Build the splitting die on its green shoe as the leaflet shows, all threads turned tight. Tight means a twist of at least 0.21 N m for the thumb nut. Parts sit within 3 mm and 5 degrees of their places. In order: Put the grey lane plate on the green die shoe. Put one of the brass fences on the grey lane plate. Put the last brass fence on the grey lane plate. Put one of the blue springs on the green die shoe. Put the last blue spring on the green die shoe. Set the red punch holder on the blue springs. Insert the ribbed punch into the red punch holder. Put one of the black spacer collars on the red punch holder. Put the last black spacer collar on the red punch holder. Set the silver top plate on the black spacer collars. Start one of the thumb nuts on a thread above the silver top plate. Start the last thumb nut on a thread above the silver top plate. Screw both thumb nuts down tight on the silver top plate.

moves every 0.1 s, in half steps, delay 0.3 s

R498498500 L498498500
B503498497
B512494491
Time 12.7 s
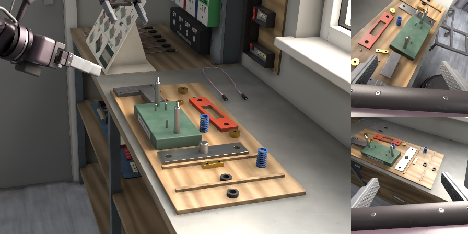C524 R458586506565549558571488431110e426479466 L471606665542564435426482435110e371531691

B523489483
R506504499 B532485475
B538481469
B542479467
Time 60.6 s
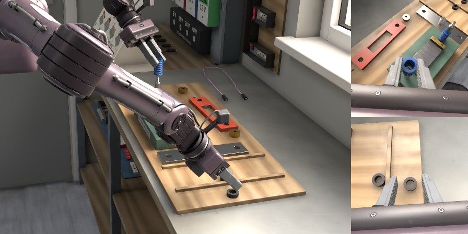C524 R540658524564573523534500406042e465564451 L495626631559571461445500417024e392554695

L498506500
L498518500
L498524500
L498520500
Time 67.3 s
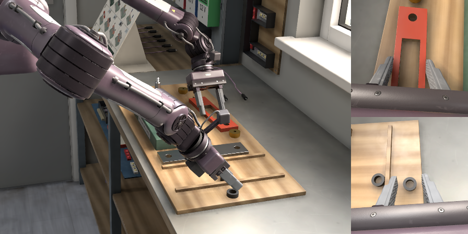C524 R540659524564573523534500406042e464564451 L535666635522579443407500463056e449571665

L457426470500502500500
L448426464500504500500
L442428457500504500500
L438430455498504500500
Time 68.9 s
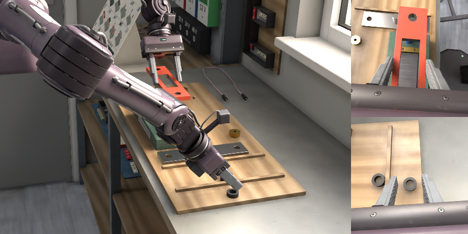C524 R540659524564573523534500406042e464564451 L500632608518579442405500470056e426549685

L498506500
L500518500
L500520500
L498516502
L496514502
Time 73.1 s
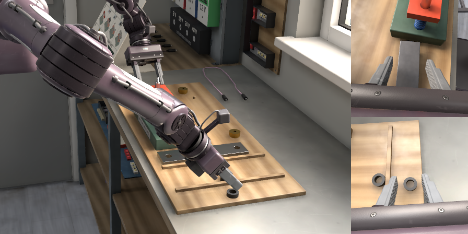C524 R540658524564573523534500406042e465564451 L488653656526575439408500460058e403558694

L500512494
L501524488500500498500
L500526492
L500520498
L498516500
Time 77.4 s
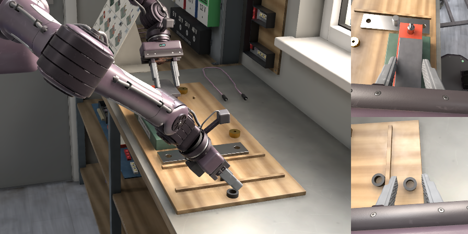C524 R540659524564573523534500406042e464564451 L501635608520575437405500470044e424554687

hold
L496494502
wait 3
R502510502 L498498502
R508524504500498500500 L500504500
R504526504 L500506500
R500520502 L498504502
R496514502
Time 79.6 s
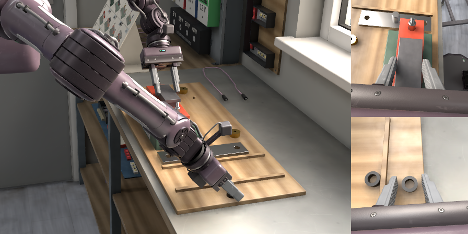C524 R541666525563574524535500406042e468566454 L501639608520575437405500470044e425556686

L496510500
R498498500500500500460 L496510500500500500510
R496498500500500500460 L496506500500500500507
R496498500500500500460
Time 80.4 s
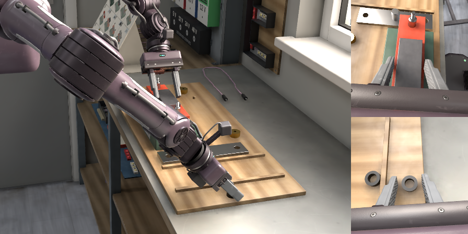C524 R541666525563574524535500406037e468566454 L501643607520575437405500470051e426557686

hold
R498496502 L498496502
R496482504 L502482504498498498500
R493464512 L510466506496494498484
R483452531 L525460517494486498500
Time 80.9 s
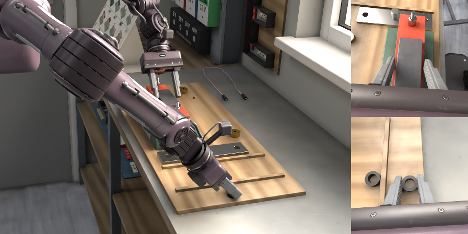C524 R541666525563574524535500406025e468566454 L501643608520575437405500470051e426557686

R472446551 L541460528490478496500
R463444568 L543466530488476495500
R458444580 L537478528490478496500
R456446584e546492536 L529488521494484496500
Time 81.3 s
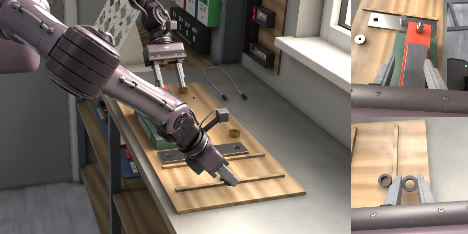C524 R539658530563574524535500406025e467565453 L505636610526572436407500462051e424556687

R454448586502498500500e552488548 L519498513496490496500
R454450586 L510498506498494498500
R452454586
R452458588
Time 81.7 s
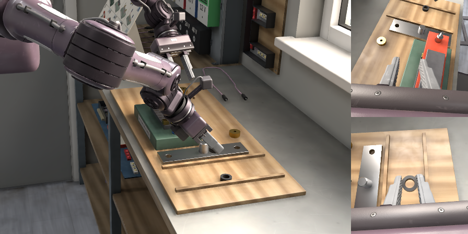C524 R530646547563573524535500406025e473563457 L513632615537567436414500449035e421558689

R452460588e567494615
R454464588e560492627
R454470584500500500500e548482626
R461480570e533462616
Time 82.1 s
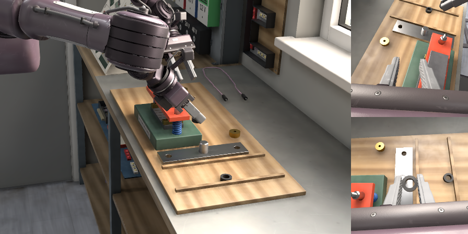C524 R520636567563573525536501407025e486562473 L514632616539567437415500448035e421558689

R468490553e516456595
R478502533e507472564
R485510517e502486536 Le504496496
R494508506e501494516
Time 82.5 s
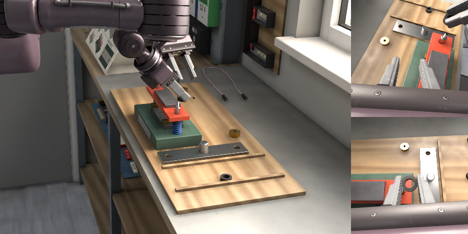C524 R511631584563573526537501407025e497557500 L514632616539567437415500448035e421558689

hold
hold
hold
hold
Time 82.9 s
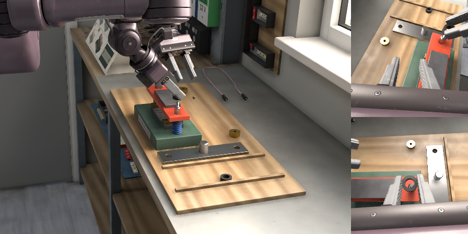C524 R509632588563573525536501407025e498553510 L514632616539567437415500448035e421558689

hold
L498500496
R498500496
L500498496
hold
L498498498
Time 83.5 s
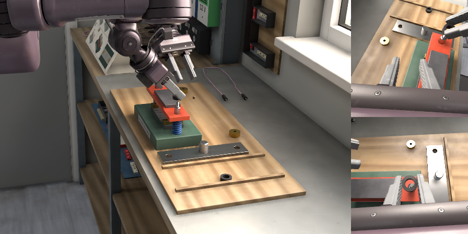C524 R509632588563573525536501407025e498553510 L514632616539567437415500448035e421558689

hold
R498504496
R496514496
R496520496
R496520496
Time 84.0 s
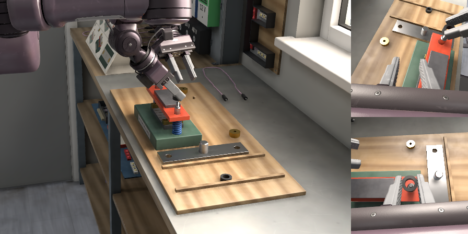C524 R509633588563573525536501407025e498553510 L514632616539567437415500448035e421558689

R498516498
R498512498
R498514498
R498516498
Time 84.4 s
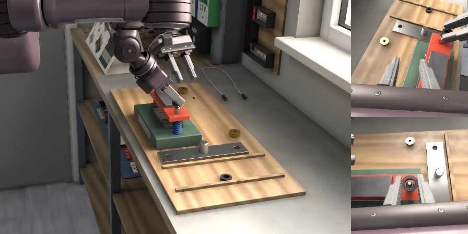C524 R509637587563573525536501407025e498555510 L514632616539567437415500448035e421558689

R498514498
R498510498
R498508498
R496508498
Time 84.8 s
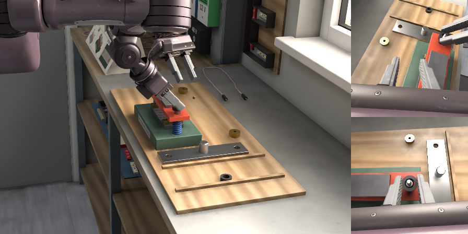C524 R509640587563573526536501407025e498557510 L514632616539567437415500448035e421558689

R496506498500500500510
hold
hold
hold
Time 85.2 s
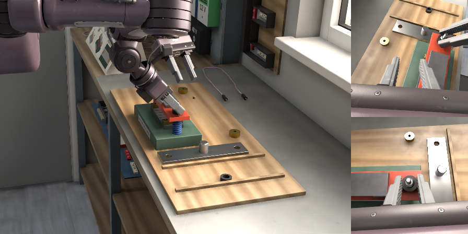C524 R509642587563573526536501407025e498559510 L514632616539567437415500448035e421558689

hold
hold
R500486498
R500464498
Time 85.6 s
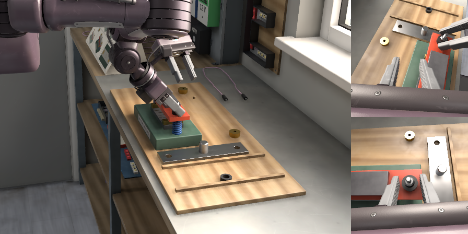C524 R509643587563573526536501407035e498559510 L514632616539567437415500448035e421558689

R498454494500498500503 L501496486
R495456484 L508490466
R496468460500494500500 L517490441
R499482432500486500500 L524496417
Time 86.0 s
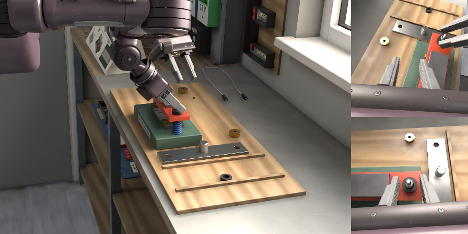C524 R509640587563573526536501407035e498557509 L514632616539567437415500448035e421558689

R498498412500480500500e461490350 L526504403
R494506406500480500500 L527510399
R492510408500480500500 L526512401
R492514410500478498500 L526514407
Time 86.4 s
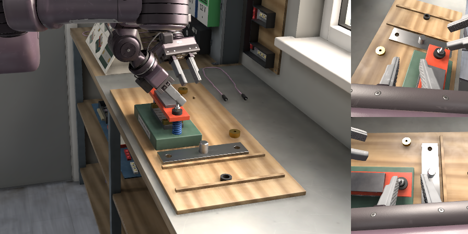C524 R508633582562574528540501409038e495553495 L517631607539567436415500448035e429559685

R494516410500478498500 L526518407e563514433
R494518412500478498500 L526522405e561516427
R496520414500480498500 L526526405
R497520424500484498500e390518455 L526532409
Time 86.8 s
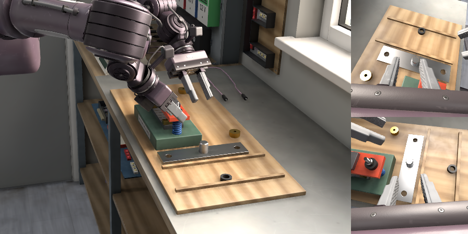C524 R508636559556574538555501417038e475556459 L524634582538567437414500448035e443562673

R497518440498486500500 L528536411
R496518458498490500500 L526544413
R499514474500494500500 L521550423
L517554441
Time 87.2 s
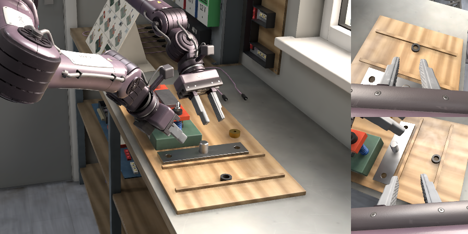C524 R507640540551573546567500426038e444562441 L531640561538567437414500448035e455567657

L510552460
L505544480
L500530496
R496498502 L498512502
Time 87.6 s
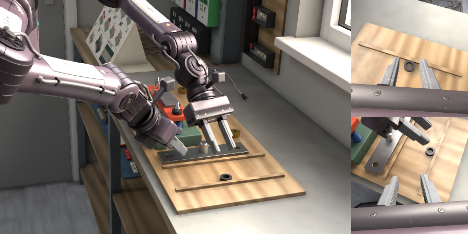C524 R507643533548573549571500429038e437562439 L536651543538567437414500448035e461575638

hold
hold
hold
hold
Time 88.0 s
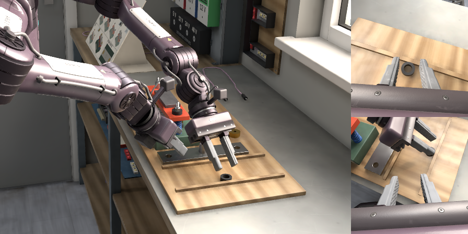C524 R507643533548573548571500429038e437562439 L537659540539567437415500448035e461580633

hold
R498498504 L496498504
hold
L498498504
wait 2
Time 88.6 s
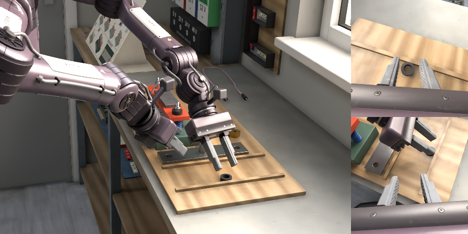C524 R506643534548573548571500429038e437562439 L537659540539567437415500448035e461580633

L500510496
L504522492
L500524494
L498520500
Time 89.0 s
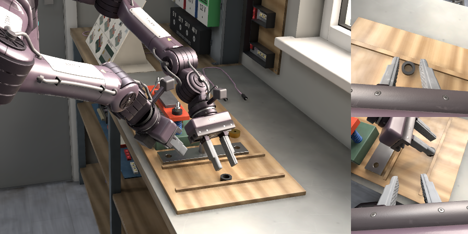C524 R506643534548573548571500429038e437562439 L537659541539567437415500448035e461580633

L498514500
L498510502
L496506502
hold
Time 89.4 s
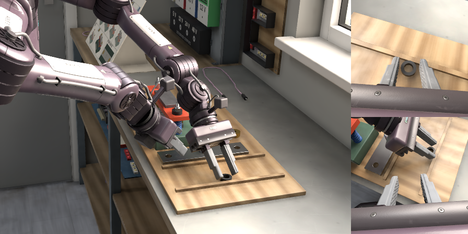C524 R507643534548573548571500429038e437562439 L538664539538567437415500448035e460583629

hold
L498498502500498500465
hold
hold
hold
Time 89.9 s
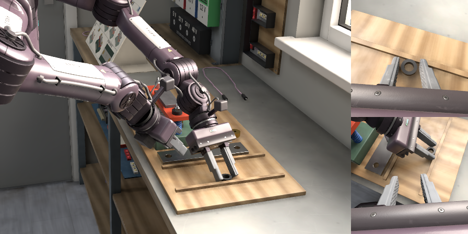C524 R506643534548573548571500429038e437562439 L538665539539567437415500448035e460584629

hold
hold
L496494502
L496480502
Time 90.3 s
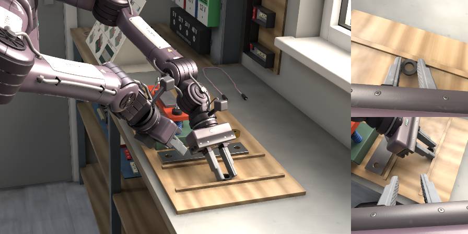C524 R506643534548573548571500429038e437562439 L538665539539567437415500447027e460584629

L496460506
L489442520500498498500
R498498504 L480428537500496498500
R505502520 L471428559500492500500
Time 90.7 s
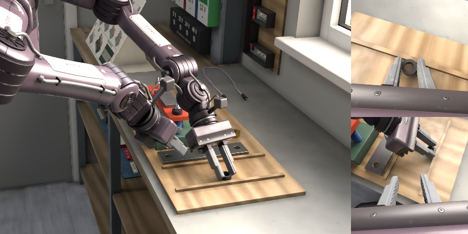C524 R507643534548573548571500429038e437562439 L538663540539567437415500447026e460583630

R514506539 L465430572498490500500
R526510555 L460438580498490500500
R531512569 L458444586500490502500
R535514578500500498500 L456452590500488502500
